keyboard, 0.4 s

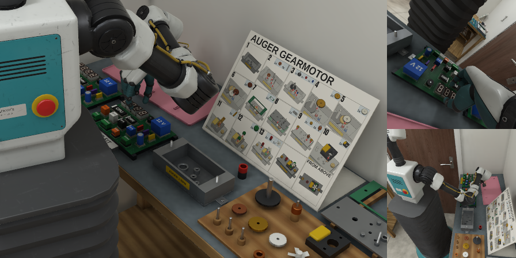R -91 987 1500, 0 100 -1, -75 0 -66, 20, tips 15 23 124, 15 71 125, 7 44 72, -10 41 64, -21 39 58. Base. Camera 1039, 4 58 81, 100 -6 0

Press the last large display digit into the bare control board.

> d13 f5 w15 middle 0 0 1 ring 0 -1 1 little 0 0 1
